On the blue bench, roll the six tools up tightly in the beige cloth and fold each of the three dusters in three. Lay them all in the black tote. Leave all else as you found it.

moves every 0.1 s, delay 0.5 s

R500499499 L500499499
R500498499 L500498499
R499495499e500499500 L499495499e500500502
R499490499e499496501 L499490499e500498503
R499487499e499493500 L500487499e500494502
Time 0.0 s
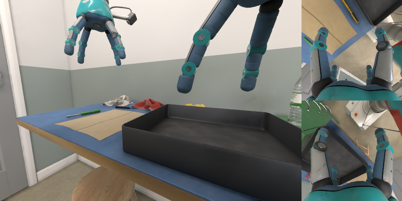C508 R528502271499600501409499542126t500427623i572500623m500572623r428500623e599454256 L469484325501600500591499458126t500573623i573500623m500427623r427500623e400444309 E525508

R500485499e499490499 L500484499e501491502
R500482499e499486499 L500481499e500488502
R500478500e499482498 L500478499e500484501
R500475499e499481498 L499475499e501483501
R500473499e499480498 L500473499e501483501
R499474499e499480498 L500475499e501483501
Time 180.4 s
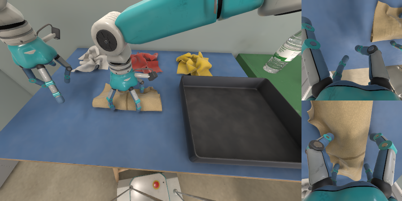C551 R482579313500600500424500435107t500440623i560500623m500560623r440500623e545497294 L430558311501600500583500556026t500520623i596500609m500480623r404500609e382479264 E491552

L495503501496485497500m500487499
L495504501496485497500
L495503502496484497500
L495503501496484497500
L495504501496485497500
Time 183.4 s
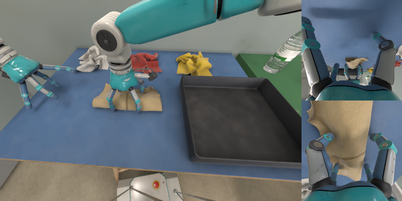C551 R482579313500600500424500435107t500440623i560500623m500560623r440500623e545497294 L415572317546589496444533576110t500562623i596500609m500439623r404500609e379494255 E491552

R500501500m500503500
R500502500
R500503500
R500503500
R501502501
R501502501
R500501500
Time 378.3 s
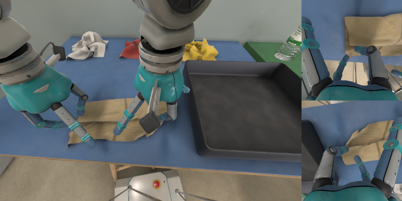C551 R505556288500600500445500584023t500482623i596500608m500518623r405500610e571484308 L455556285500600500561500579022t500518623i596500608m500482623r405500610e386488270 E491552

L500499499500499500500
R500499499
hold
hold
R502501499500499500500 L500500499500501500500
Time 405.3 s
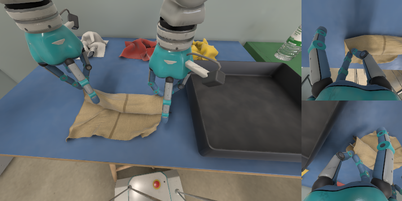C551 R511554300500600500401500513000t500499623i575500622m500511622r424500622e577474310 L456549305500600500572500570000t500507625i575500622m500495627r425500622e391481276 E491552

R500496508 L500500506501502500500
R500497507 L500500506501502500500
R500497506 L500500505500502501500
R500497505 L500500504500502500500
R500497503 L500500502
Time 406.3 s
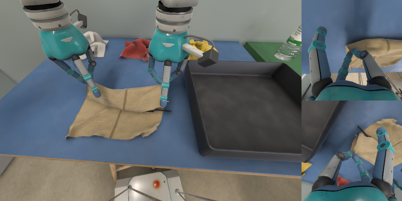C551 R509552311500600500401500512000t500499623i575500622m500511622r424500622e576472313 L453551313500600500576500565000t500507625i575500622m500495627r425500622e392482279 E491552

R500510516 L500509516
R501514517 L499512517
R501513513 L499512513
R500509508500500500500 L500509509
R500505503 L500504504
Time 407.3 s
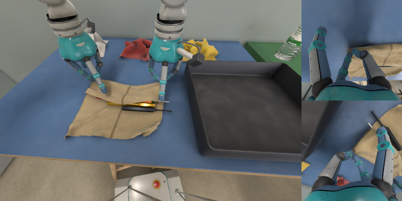C551 R509560321500600500401500512000t500499623i575500622m500511622r424500622e574477313 L453558323500600500576500565000t500507625i575500622m500495627r425500622e397485281 E491552

R500507510 L500508512
R500508511 L499510513
R500508510 L500509511
R500505507 L500506507
R500502503 L500502503
L500500501501500501500
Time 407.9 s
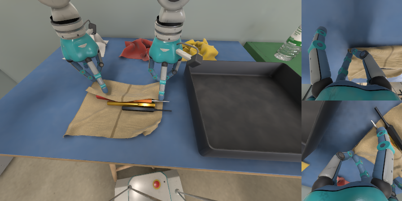C551 R512561321500600500401500513000t500499623i575500622m500511622r424500622e576478309 L455559323500600500577500564000t500507625i575500622m500495627r425500622e402486280 E491552

hold
hold
Ri501500500 L500499499500500500500
Rt500505495i506500497m500489493r495500497 Lt500489492i505500497m500517489r495500498
Rt500489500i514500492m500502499r486500492 Lt500505497i514500492m500497495r489500494
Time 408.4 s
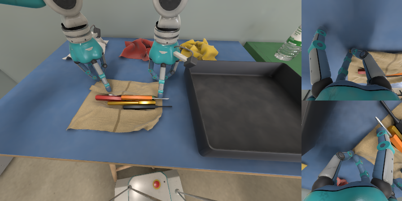C551 R509565327500600500401500512000t500499623i575500622m500511622r424500622e572481312 L452564329500600500576500565000t500507625i575500622m500495627r425500621e402489282 E491552

Rt500479501i515500491m500512501r486500491 Lt500515498i515500491m500483496r485500491
Rt500478501i513500492m500515502r489500493 Lt500517499i516500490m500480496
Rt500486500i510500493r490500492 L500498499t500514500i510500492r491500493
Rt500495500m500506501r493500495 Lt500506500m500491500r494500495
Ri504500496r495500496 Lt500501500m500497501
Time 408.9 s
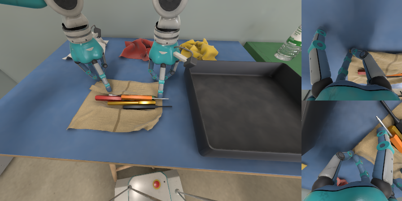C551 R512564325500600500401500513000t500496622i580500620m500510621r420500620e575480309 L455563328500600500577500564000t500508624i580500619m500495626r420500620e405488281 E491552

Lr498500499
Li500500501
Rr498500498 Lr499500500
Li501500500r498500499
hold
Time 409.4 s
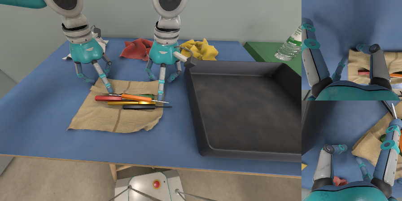C551 R509565328500600500401500512035t500476623i595500610m500524623r404500609e572481312 L452564329500600500576500565035t500525623i595500609m500476623r407500610e402489282 E491552

hold
R500492499e501494501 L499493499
R500485499e502489502 L497486499
R500478500e502485503 L495479499
R500474500 L493475498
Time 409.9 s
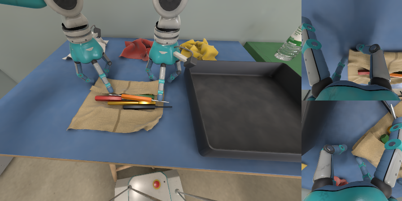C551 R509565328500600500401500512035t500476623i596500608m500524623r405500610e572481312 L452564330500600500576500565034t500524623i596500609m500476623r404500609e402489282 E491552

R500473500 L491474497
R500475500 L491477497
R499481500 L493483497
R499486500 L495488498
R500492500 L498493499
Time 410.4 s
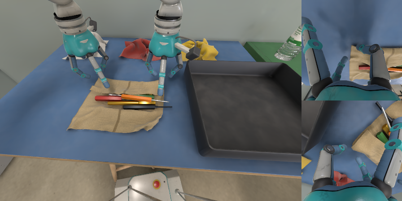C551 R509557328500600500401500512035t500476623i596500608m500524623r405500610e573475313 L450556329500600500576500565034t500524623i596500609m500476623r405500609e399484282 E491552

hold
hold
hold
L500500497500503498500t500495500m500505500
L499502496501507496500
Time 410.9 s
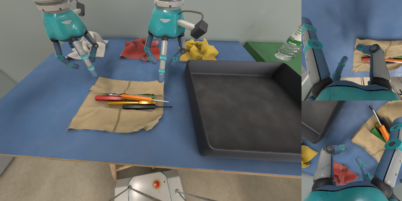C551 R511547326500600500401500513035t500476623i596500608m500524623r405500610e577469311 L450548327500600500577500564034t500524623i596500609m500476623r405500609e397479280 E491552

L498504495502510493500t500495500m500505500
L498505494503513492500t500499500m500502499
L498505493503514491500t500495498i499500501m500509497r501500500
L498505493503514491500t500498499i500500499m500503499r499500499
L497505493503515491500t500494497i499500501m500509496r501500500
L497506494503515491500t500500501i501500499m500498501r497500498
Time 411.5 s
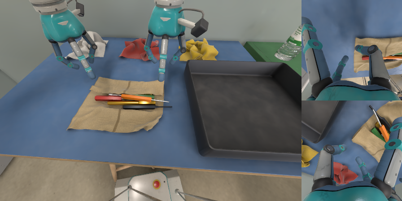C551 R508548328500600500401500512035t500476623i596500608m500524623r405500610e574470314 L447550327506600502582494557025t500519623i596500609m500480623r405500609e391481279 E491552

L498505494503514490500t500498500i501500499m500503499r498500498
L498505494503514490500t500494498i499500501m500509496r500500499
L498505495503514491500t500499500i502500498m500501500r497500497
L499506495503513492500t500504502i503500497m500494503
L502511493502510494500r496500497
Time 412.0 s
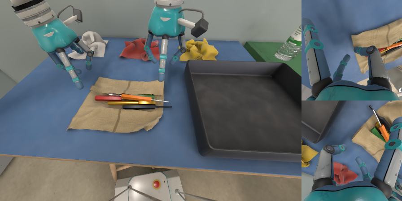C551 R508548328500600500401500512035t500476623i596500608m500524623r405500610e574470314 L446553324524597503592477532013t500514621i594500611m500488620r407500612e384485272 E491552

L503517492501506496500i503500497
L504517493i502500498m500498501r497500497
L504513495500501500500r497500498
L503507497
Li502500498
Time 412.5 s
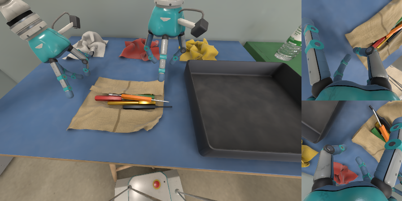C551 R508548328500600500401500512035t500476623i596500608m500524623r405500610e574470314 L446558321539592501592461508017t500516623i594500611m500485622r408500612e380490267 E491552

hold
L500498499
Li502500498
hold
L501499499i502500498r498500498
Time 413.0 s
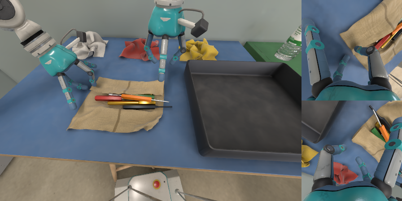C551 R508548328500600500401500512035t500476623i596500608m500524623r405500610e574470314 L447564319540591500591460505020t500517623i592500612m500483623r405500610e382494266 E491552

L503499499i502500498
L505498500i502500498
L506498500
L507499500
L507499500i504500497
L505498500
L504498499
L503499499i503500497
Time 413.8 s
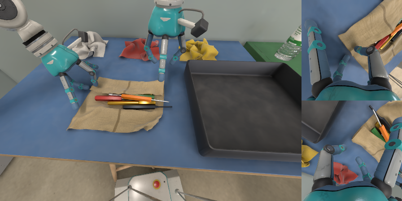C551 R511547326500600500401500513035t500476623i596500608m500524623r405500610e577469311 L452563318540591499591460504020t500517623i590500614m500483623r405500610e385493266 E491552

Li503500497
Li503500497
hold
hold
Lt500495500m500505500r499500499
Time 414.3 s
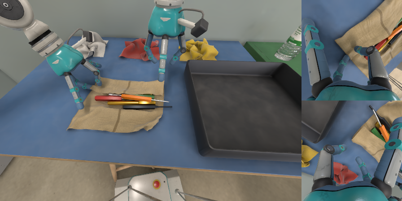C551 R508548328500600500401500512035t500476623i596500608m500524623r405500610e574470314 L452564320540591500591460505020t500517623i593500611m500483623r405500610e384494268 E491552

L500498499
Lt500495500m500505500
Lt500495500m500506500
Lt500495500m500506500r498500498
Lt500495500m500506500
Lt500494500m500506500
Lt500495500m500507502
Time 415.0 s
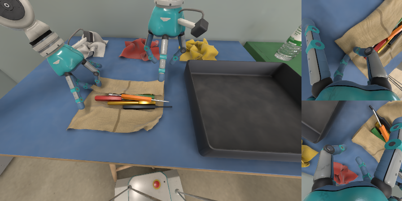C551 R508548328500600500401500512035t500476623i596500608m500524623r405500610e574470314 L452564320540591500591460505010t500512623i593500611m500488623r406500610e384494268 E491552

Lt500494499m500508501
Lt500493499m500509499
Lt500493496i503500498m500514494r498500498
Lt500486492i500500499m500523488r501500501
Lt500482488i497500503m500530482r504500503
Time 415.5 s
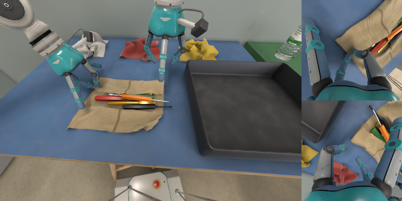C551 R508548328500600500401500512035t500476623i596500608m500524623r405500610e574470314 L452564320540591500591460505000t500506624i593500611m500493626r406500611e384494268 E491552

Li495500504r506500504
Li495500504r506500504
L501497499i495500504r506500504
Li494500504r506500504
L500497500i494500504r506500503
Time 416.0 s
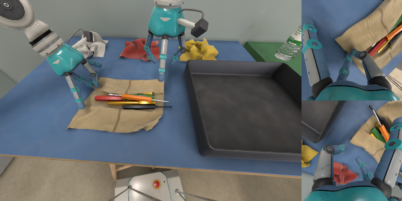C551 R508548328500600500401500512035t500476623i596500608m500524623r405500610e574470314 L452564320540591500591460505000t500506625i593500611m500495627r408500612e384494268 E491552

Lr506500503
Li496500503r506500503
L501498499i496500502r505500503
Li498500501r504500502
Li501500499
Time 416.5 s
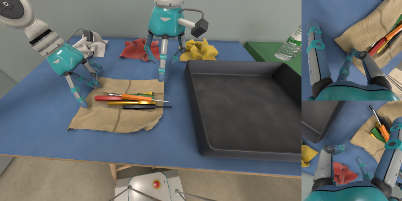C551 R508548328500600500401500512035t500476623i596500608m500524623r405500610e574470314 L452564320540591500591460505000t500506625i585500617m500496627r417500618e384494268 E491552

Li499500500
Li498500501
Li497500502
Li497500502
Li498500501
Li500500499
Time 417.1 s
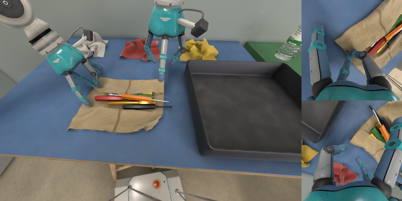C551 R508548328500600500401500512035t500476623i596500608m500524623r405500610e574470314 L452563320540591500591460505000t500505625i580500620m500497627r424500622e384494268 E491552

Li501500499
Li499500500
Li497500501
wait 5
L499498500
L499495501
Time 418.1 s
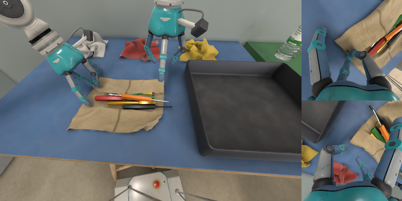C551 R508548328500600500401500512035t500476623i596500608m500524623r405500610e574470314 L452563320540591500591460505000t500505625i575500622m500497627r424500622e384494268 E491552

L499491503
L498487505
L497485508500500501500
L498486510500500506500
L500487511500500510500
L501488512501500512500
L500490511501500511500
L500492508500500508500
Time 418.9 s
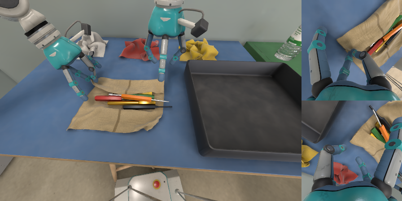C551 R508548328500600500401500512035t500476623i596500608m500524623r405500610e574470314 L451558323539592500592461505000t500505625i575500622m500496627r424500622e384491270 E491552

L500494506500500506500
L500496503
L500498500
hold
hold
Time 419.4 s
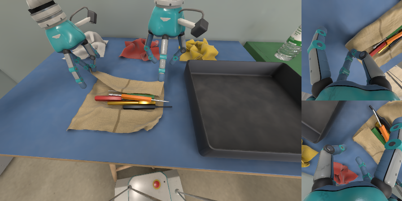C551 R508548328500600500401500512035t500476623i596500608m500524623r405500610e574470314 L450554329523597500597478505000t500505625i575500622m500496627r424500622e390485277 E491552

L500499503
L500500507
L501500512
L501501515
L500502517
L500504516
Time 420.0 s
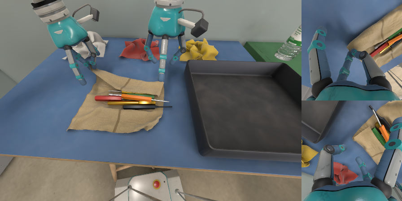C551 R508548328500600500401500512035t500476623i596500608m500524623r405500610e574470314 L450553330520598500598480505000t500505625i575500622m500497627r424500622e392484278 E491552

L500505514
L500505512
L501504509
L501502506
L500500503
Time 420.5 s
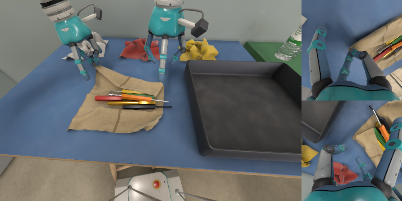C551 R508548328500600500401500512035t500476623i596500608m500524623r405500610e574470314 L450555338520598500598480505000t500505625i575500622m500497627r424500622e399485281 E491552

hold
hold
hold
R500501497500501503500t500504500m500496500r499500499
R500504493501503507500t500505500m500495500
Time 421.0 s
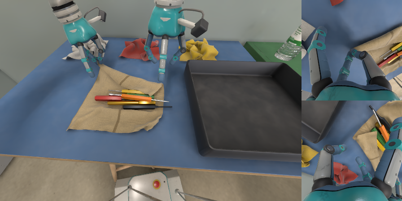C551 R508548328500600500401500512035t500476623i596500608m500524623r405500610e574470314 L450557343520598500598480505000t500505625i575500622m500497627r424500622e404487283 E491552

R500507490503505511500t500505500
R500509487504506513500r498500498
R499510486503506514500t500504499i499500501m500494498r499500499
R499509487503506515500t500502500i500500501m500497500r498500498
R500508488504507515500t500504498i499500501m500494497r498500498
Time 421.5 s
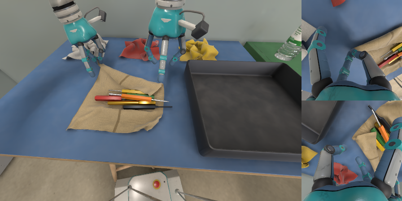C551 R508549327495600501401495514029t500479623i596500608m500521623r406500610e577471314 L450557343520598500598480505000t500505625i575500622m500497627r424500622e404487283 E491552

R500509489503507514500t500500501i500500501m500500501
R499515490502504510500i500500499r497500497
R499520491t500499501i502500498
R499518493500500501500
R499514496
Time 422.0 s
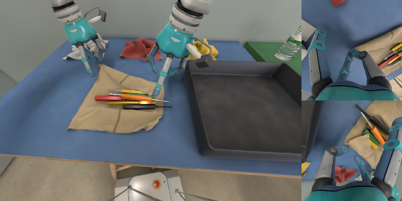C551 R507555320469595509408468524019t500484623i597500608m500516622r406500611e591478310 L450557343520598500598480505000t500505625i575500622m500497627r424500622e404487283 E491552

R500508498
hold
R500498499
R500498499
hold
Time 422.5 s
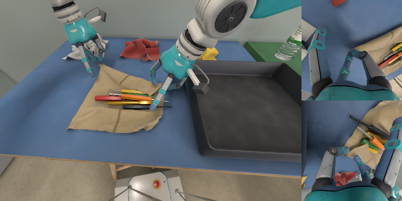C551 R507564316461591512413460527020t500483623i597500608m500517623r406500611e594487306 L450557343520598500598480505000t500505625i575500622m500497627r424500622e404487283 E491552

R498498500
R496498500
R493498499
R491499499
R491499499
R493498500e492500502
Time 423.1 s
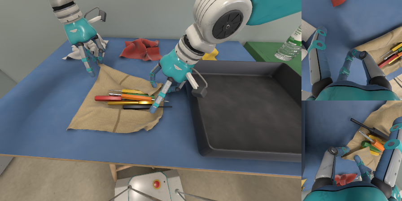C551 R509564314461591512413460528020t500483623i597500608m500517623r406500611e596487303 L453557341520598500598480504000t500505625i575500622m500497627r424500622e406486282 E491552

R494498500e494498502
R496499499e496500501 L500499499
R498499499e498502500
hold
hold
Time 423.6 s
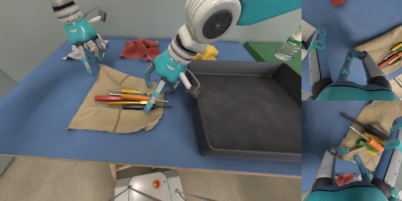C551 R505564314462591512413460528020t500483623i597500608m500517623r406500611e592488304 L453557342520598500598480504000t500505625i575500622m500497627r424500622e406486282 E491552

hold
R500498499t500505500m500495500
R500497499
R500496499t500505500m500495500
R500496499t500505500m500494500
R500496500t500505500m500494500
R500495500t500505500m500494500
